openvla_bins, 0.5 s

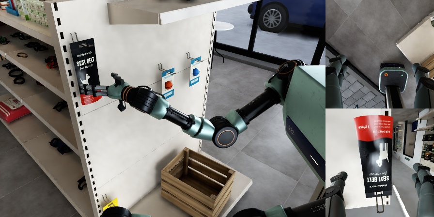R -243 -103 936, -78 -33 52, -62 42 -66, 126, tips 0 -75 146, 12 74 147, -12 74 147. L -104 460 657, 0 85 53, -2 -53 85, 126, tips 0 75 145, 12 -74 147, -12 -74 147. Camera 1494, 0 -85 -53

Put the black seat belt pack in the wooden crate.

94 106 156 128 127 130 246 128 133 128 128 124 128 128 124 128 128 128 128 128 128 128 255 128 128 128 128 128 128 128 128 128
